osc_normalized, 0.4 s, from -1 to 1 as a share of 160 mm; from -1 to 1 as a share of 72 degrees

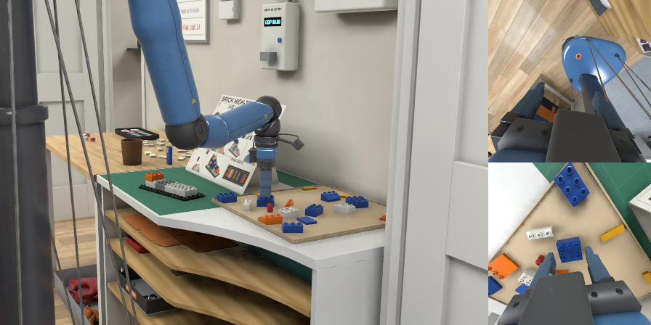R 504 -304 51, 0 0 -100, 92 38 0, 58. L 134 225 100, -9 -1 -100, 0 -100 1, 94. Base. Camera -1000 -957 451, 88 42 -19, 43 -90 1

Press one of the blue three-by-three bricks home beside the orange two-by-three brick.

[0.006, -0.004, -0.056, 0.000, 0.000, 0.000, -0.24, 0.000, 0.000, 0.000, 0.000, 0.000, 0.000, -1.00, 0.000, 0.000, 0.000]
